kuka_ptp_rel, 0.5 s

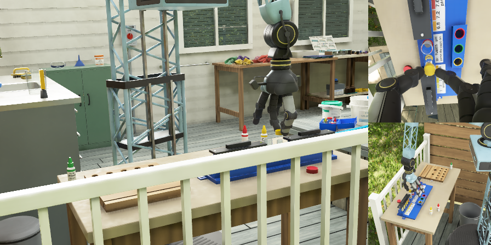R joints 17 68 13 107 -69 13 -97, 626 -59 127, 1 0 -100, -89 45 -1, 21, tips 0 -23 176, 30 110 168, 0 21 178, -30 109 168. Torso joints 879. Camera 1372 -1141 432, -72 66 -21, 68 73 -5

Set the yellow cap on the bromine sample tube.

PTP_REL {A1 0.24, A2 0.59, A3 0.10, A4 -0.50, A5 -0.59, A6 0.07, A7 0.27}
GRIP(6.2)
